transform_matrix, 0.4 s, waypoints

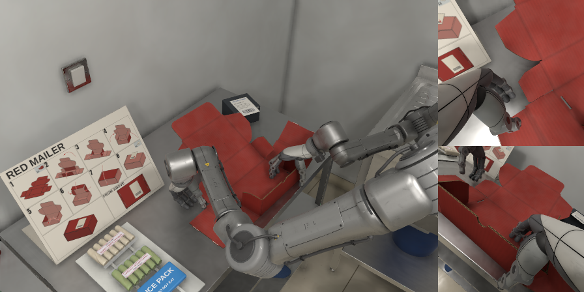R 504 -76 20, -3 16 -99, 99 17 -1, 85, tips 10 0 134, 25 102 136, 7 100 134, -11 94 131. L 661 210 36, -44 -21 -87, -90 13 42, 42, tips 14 -22 134, 24 -80 135, 6 -80 135, -12 -80 131. Base. Camera 68 854 1001, 48 -60 -64, -78 -62 1
right matrix: -0.168 0.985 -0.034 0.504 0.972 0.172 0.162 -0.076 0.166 -0.006 -0.986 0.020; gripper: 0.085; thumb: 0.010 0.000 0.134; index: 0.025 0.102 0.136; middle: 0.007 0.100 0.134; ring: -0.011 0.094 0.131
left matrix: -0.019 -0.897 -0.441 0.661 -0.969 0.126 -0.214 0.210 0.248 0.424 -0.871 0.036; gripper: 0.042; thumb: 0.014 -0.022 0.134; index: 0.024 -0.080 0.135; middle: 0.006 -0.080 0.135; ring: -0.012 -0.080 0.131
base: 0.000 0.000 0.000

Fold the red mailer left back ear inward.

right matrix: -0.168 0.984 -0.056 0.502 0.971 0.175 0.161 -0.077 0.168 -0.028 -0.985 0.015; gripper: 0.083; index: 0.025 0.101 0.136; middle: 0.006 0.097 0.135; ring: -0.011 0.096 0.131
left matrix: -0.025 -0.897 -0.440 0.657 -0.969 0.130 -0.210 0.170 0.245 0.422 -0.873 0.038; gripper: 0.041; index: 0.025 -0.079 0.135; ring: -0.012 -0.081 0.131
